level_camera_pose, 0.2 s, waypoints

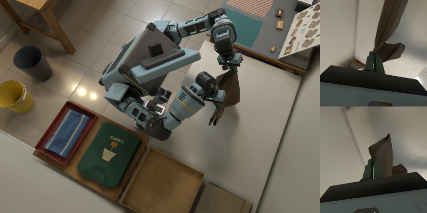R 251 1172 468, 42 88 -22, -78 47 41, 5. L 347 1162 660, 42 88 -22, -78 48 41, 4. Base. Camera 1543, -4 93 37, 100 4 0
R563793367542588478422547541005 L587790415542588478422548541004 B500500500

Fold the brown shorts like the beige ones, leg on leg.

R563793367542588478422547541000 L587790415543588478422548541000
